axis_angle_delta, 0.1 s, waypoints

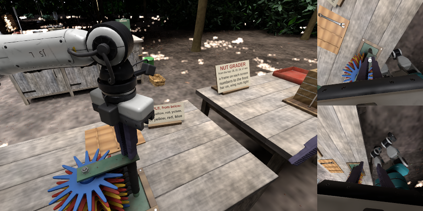R 415 -190 263, -25 43 -87, -86 -51 0, 50. L 360 191 227, 0 0 -100, -17 -99 0, 12. Base. Camera 153 32 532, 78 29 -55, 35 -94 0

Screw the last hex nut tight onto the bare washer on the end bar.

right position: 0.0 0.0 0.0; rotation: -0.12 0.36 -0.92 0.4
left position: 0.1 0.0 0.0; rotation: 0.00 0.00 -1.00 16.4; gripper: 0.0
